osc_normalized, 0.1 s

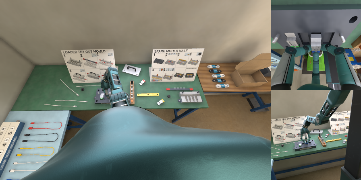R 495 110 66, -46 9 -89, -63 -74 24, 20, tips 0 -20 151, 18 11 152, -12 7 151. Base. Camera 92 -15 860, 45 -11 -89, -24 -97 0

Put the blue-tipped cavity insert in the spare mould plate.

[0.000, 0.000, -0.003, 0.001, 0.005, 0.001, 0.93, 0.000, 0.000, 0.000, 0.000, 0.000, 0.000, 0.000, 0.000, 0.000, 0.000, 0.000, 0.000]
